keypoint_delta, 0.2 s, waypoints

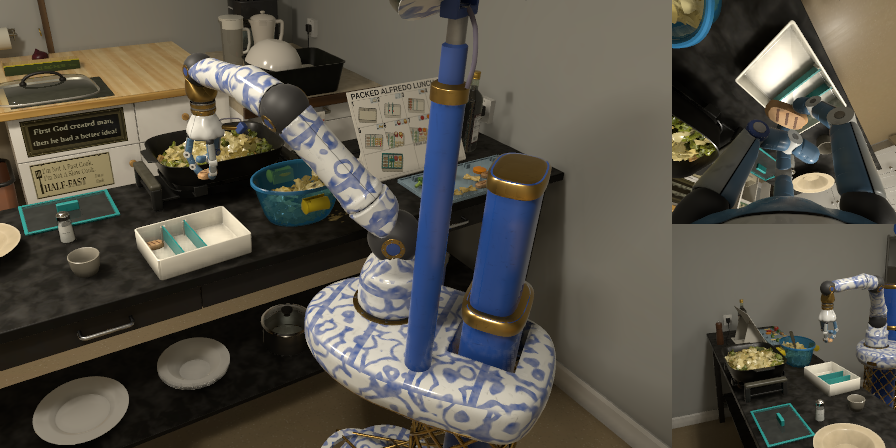R -300 637 1371, 1 100 0, -59 0 -80, 33, tips 0 28 102, 18 10 147, -22 11 148. Base. Camera 1690, 1 50 87, 100 -2 0

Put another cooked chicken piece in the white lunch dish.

R501500501491499488509499511t500500500i496499498m504499499 B506528523
